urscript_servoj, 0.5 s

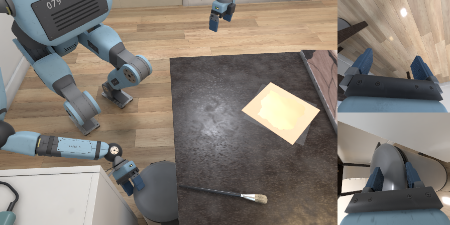R joints 34 31 -73 77 -30 -53 -25, 671 -260 384, 90 -17 -41, -44 -53 -73, 55. L joints 63 71 -64 111 82 -93 38, 521 447 717, 0 0 -100, 0 100 0, 94. Torso joints 15. Camera 977 -355 1276, -42 42 -81, 73 68 -3
servoj([0.5968, 0.5488, -1.2738, 1.3412, -0.5257, -0.9206, -0.4277]) # right
rq_move(104) # right
servoj([1.1059, 1.2355, -1.1186, 1.9311, 1.4356, -1.6317, 0.6578]) # left
rq_move(0) # left
set_torso([0.015])

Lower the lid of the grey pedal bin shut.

servoj([0.6074, 0.5512, -1.2585, 1.3515, -0.3907, -0.9311, -0.4915]) # right
